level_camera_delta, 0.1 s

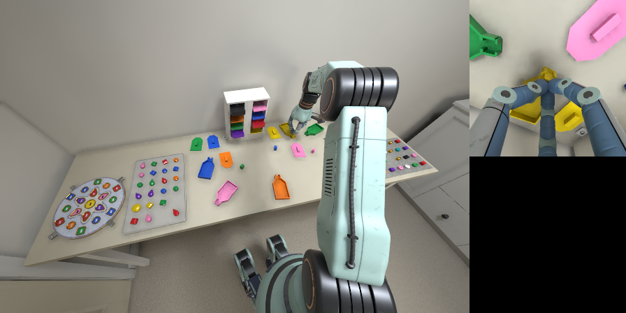R 308 566 602, -1 100 0, -95 -1 -30, 1, tips 0 -8 147, 8 4 147, -8 4 147. Base. Camera 612, 0 79 61, 100 0 0

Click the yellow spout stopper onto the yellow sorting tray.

R500509500500500500499t500503498i495497497m505497497 B500500500
